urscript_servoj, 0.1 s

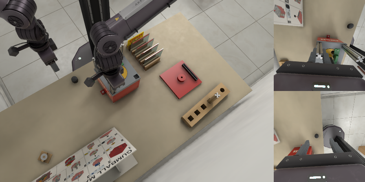R joints 117 54 -122 131 -72 5 49, 355 -204 1001, 1 0 -100, -91 -42 -1, 70. L joints 108 11 -115 89 -69 17 102, 490 23 999, 0 0 -100, -91 -42 0, 19. Torso joints 790. Base. Camera 816 9 1783, -34 13 -93, 18 98 7
servoj([2.0487, 0.9378, -2.1333, 2.2938, -1.2591, 0.0942, 0.8595]) # right
rq_move(92) # right
servoj([1.8769, 0.1983, -2.0099, 1.5469, -1.1964, 0.3042, 1.7771]) # left
rq_move(210) # left
set_torso([0.790])
set_base([0.000, 0.000, 0.0000])

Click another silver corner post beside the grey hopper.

servoj([2.0522, 0.9390, -2.1314, 2.2937, -1.2618, 0.0987, 0.8586]) # right
servoj([1.8716, 0.1958, -2.0122, 1.5477, -1.1950, 0.2991, 1.7785]) # left
rq_move(254) # left
set_torso([0.789])
set_base([0.000, 0.000, 0.0001])
